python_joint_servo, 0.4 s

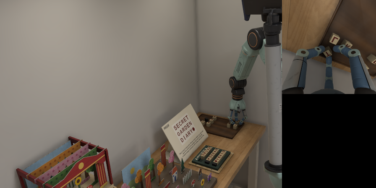R joints 7 39 106 2 28 -37, 466 -63 27, 0 0 -100, 89 46 0, 27, tips 0 -22 147, 19 11 147, -19 11 147. Torso joints 287. Base. Camera -822 1017 943, 86 -33 -39, -40 -91 -10
arm.servo_j([0.129, 0.680, 1.845, 0.042, 0.495, -0.639])
arm.gripper.move(0.027)
arm.move_thumb(0.000, -0.022, 0.147)
arm.move_index(0.019, 0.011, 0.147)
arm.move_middle(-0.019, 0.011, 0.147)
torso.move(0.287)
base.move(0.000, 0.000, 0.000)

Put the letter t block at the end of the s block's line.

arm.gripper.move(0.015)
arm.move_thumb(0.000, -0.018, 0.147)
arm.move_index(0.012, 0.007, 0.147)
arm.move_middle(-0.014, 0.008, 0.147)
